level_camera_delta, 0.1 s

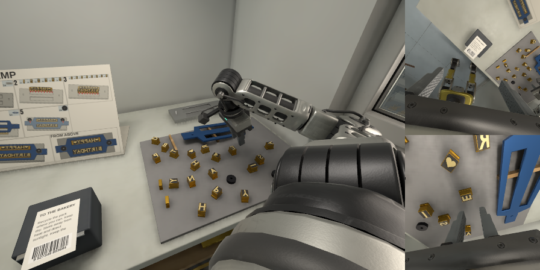R 117 351 480, 28 93 22, -41 -9 91, 28. L -271 2 155, 0 100 0, 58 0 82, 110. Base. Head -55 35. Camera 1277, 0 58 82, 100 0 0

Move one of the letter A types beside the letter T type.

R547503507492509513500 L500500500500500500500 B500500500
